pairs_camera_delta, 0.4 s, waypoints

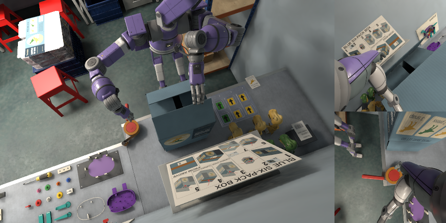R -298 0 1170, -54 7 84, 77 43 47, 96, tips 15 -36 106, 21 130 107, 4 130 108, -13 131 104. L 121 -102 874, 8 51 86, -6 -86 51, 96, tips 15 36 106, 21 -129 107, 4 -130 108, -12 -131 105. Base. Camera 2097, -8 -34 -94

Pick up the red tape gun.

R: position x=-4 y=-12 z=+139 rotation rx=-1.3 ry=-22.9 rz=-13.7 thumb thumb_x=+0 thumb_y=+0 thumb_z=+1 index index_x=+0 index_y=-1 index_z=+1 middle middle_x=-1 middle_y=-1 middle_z=+1 ring ring_x=-1 ring_y=+0 ring_z=+0 | L: position x=+0 y=-1 z=+0 thumb thumb_x=+0 thumb_y=+0 thumb_z=+0 index index_x=+0 index_y=+0 index_z=+0 middle middle_x=+0 middle_y=+0 middle_z=+0 ring ring_x=+0 ring_y=+0 ring_z=+0 | base forward=+0 left=+0 turn_left=+0.0
